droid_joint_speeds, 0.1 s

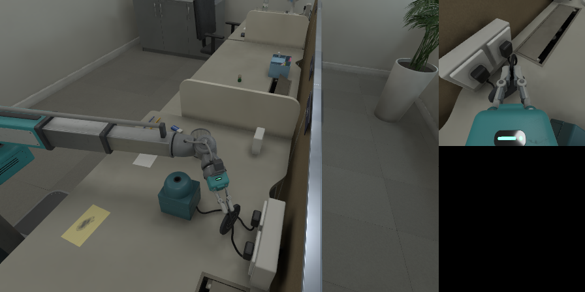R joints 80 180 180 -66 -63 -100, 54 -943 130, -72 -59 -36, -62 78 -3, 5. Torso joints 506. Camera -314 -1021 697, 72 21 -67, 31 -95 3

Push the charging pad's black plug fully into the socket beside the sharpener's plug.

[0.02, 0.013, 0.013, -0.01, 0.02, 0.00, 0.99, 0.000]
